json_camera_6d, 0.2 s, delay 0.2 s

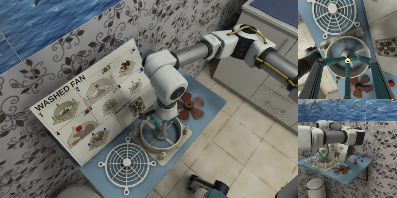R 50 111 826, -2 52 85, 5 -85 52, 12, tips 0 -12 199, 11 7 198, -10 7 199. Base. Camera 829, 2 -52 -85
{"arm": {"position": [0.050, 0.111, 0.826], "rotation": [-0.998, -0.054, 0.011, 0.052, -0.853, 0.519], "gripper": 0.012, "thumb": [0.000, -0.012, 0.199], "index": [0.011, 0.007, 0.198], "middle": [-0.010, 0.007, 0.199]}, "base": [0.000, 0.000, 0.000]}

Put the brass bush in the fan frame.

{"arm": {"position": [0.049, 0.117, 0.836], "rotation": [-0.998, -0.055, 0.010, 0.052, -0.853, 0.519], "gripper": 0.000, "thumb": [0.000, -0.003, 0.196], "index": [-0.004, 0.000, 0.192], "middle": [0.003, 0.002, 0.194]}, "base": [0.000, 0.000, 0.000]}
